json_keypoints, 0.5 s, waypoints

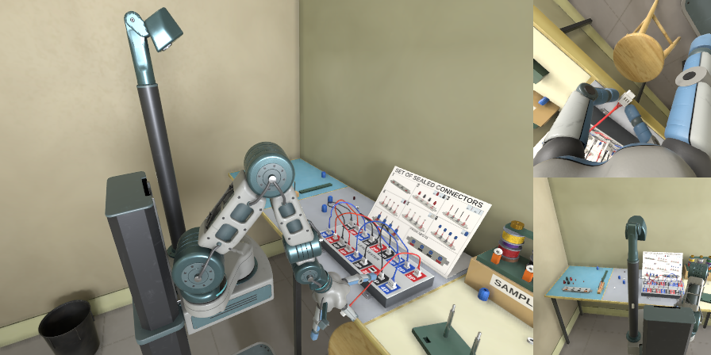R 338 -197 12, 54 -2 -84, 2 100 -1, 21, tips 0 -20 157, 124 0 138, 0 20 157, -124 0 138. Base. Camera -123 -681 731, 38 83 -40, 90 -44 -5
{"arm": {"points": [273.1, -194.9, 112.4, 337.9, -217.9, 11.9, 338.7, -176.7, 11.5], "thumb": [0.0, -20.2, 156.8], "index": [123.7, 0.0, 138.4], "middle": [0.0, 20.0, 156.5], "ring": [-123.5, 0.0, 138.4]}, "base": [0.0, 0.0, 0.000]}

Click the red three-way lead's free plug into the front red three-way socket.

{"arm": {"points": [273.1, -194.6, 110.1, 337.9, -206.9, 9.4, 338.3, -186.9, 9.2], "thumb": [0.0, -13.5, 153.6], "index": [115.0, 0.0, 145.4], "middle": [0.0, 9.4, 151.3], "ring": [-113.9, 0.0, 145.8]}}
